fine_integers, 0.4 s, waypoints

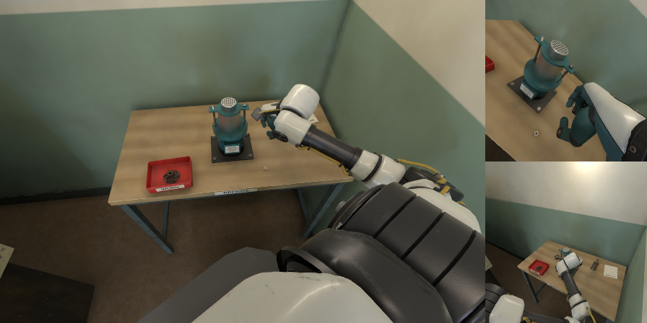R 425 -422 186, 2 5 -100, 95 -30 1, 12, tips 17 28 107, 18 66 108, 6 44 74, -10 40 66, -22 39 60. Base. Head -36 54. Camera 51 -50 732, 48 -35 -81, -59 -81 0
42526,-42247,18561,-25142,-18441,-718,1156,1746,2816,10662,1776,6592,10807,625,4353,7410,-1031,4022,6558,-2152,3926,5956,0,0,0,-6304,9343

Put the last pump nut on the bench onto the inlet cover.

39951,-41777,2603,-24841,-19233,-70,1137,1746,2797,10663,1776,6597,10802,622,4366,7356,-1034,4022,6556,-2077,3937,5900,14,4,-2,-6301,9343
